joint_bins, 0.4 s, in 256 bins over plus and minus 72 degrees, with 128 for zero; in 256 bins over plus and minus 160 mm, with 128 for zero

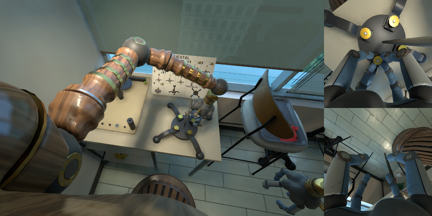R joints 107 89 -128 135 60 -65 -55, 304 -500 933, 0 0 -100, 0 100 0, 80, tips 0 -50 179, 50 0 179, 0 50 179, -50 0 179. L joints 9 82 -113 88 92 -81 10, 557 -41 929, -20 22 -95, -32 91 28, 29, tips 0 24 177, 27 -4 179, -4 -25 178, -23 4 177. Torso joints 470. Base. Camera 102 18 1701, 52 17 -84, 31 -95 0

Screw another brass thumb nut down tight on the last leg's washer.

128 128 128 128 128 128 128 104 128 128 128 128 128 128 128 128 128 128 128 128 127 130 127 128 130 129 198 43 128 129 130 128 130 128 130 127 129 126 126 129 129 128 128 128
